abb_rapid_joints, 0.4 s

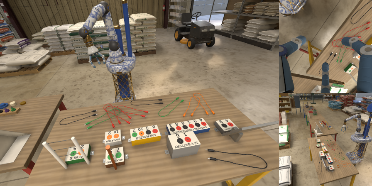R joints 15 3 -12 119 22 59 -56, 412 -85 297, 16 27 -95, 93 27 23, 86, tips 0 -56 147, 42 24 147, -42 24 147. Torso joints 582. Base. Camera 1424 262 714, -80 -2 -60, 2 100 -6
MoveAbsJ [14.8,2.9,-11.5,119.1,22.1,58.5,-55.7], vmax, fine, tool0;
g_MoveTo 86.0;
Set_thumb [0.0,-55.7,147.1];
Set_index [42.2,24.0,147.0];
Set_middle [-42.2,24.3,147.0];
Set_torso [581.8];
Set_base [0.0,0.0,0.0];

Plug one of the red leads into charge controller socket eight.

MoveAbsJ [19.1,9.5,-15.5,123.1,37.1,56.2,-38.7], vmax, fine, tool0;
g_MoveTo 52.3;
Set_thumb [0.0,-40.2,146.6];
Set_index [25.1,14.5,146.6];
Set_middle [-25.1,14.7,146.6];
